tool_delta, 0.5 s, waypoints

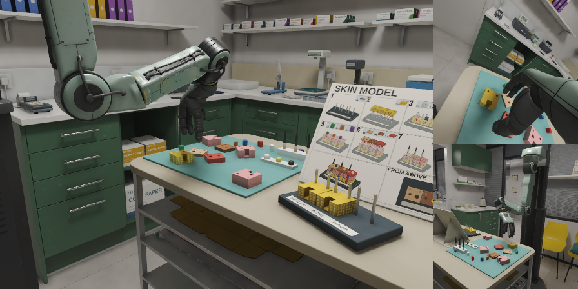R -72 236 985, 3 100 0, -43 2 90, 73, tips 19 10 149, 31 102 150, 8 102 150, -13 48 80. Base. Camera 347, 0 27 96, 100 -1 0

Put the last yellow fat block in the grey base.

R515540550498503485501t500500500i500501500m500501500r500500499 B500500500
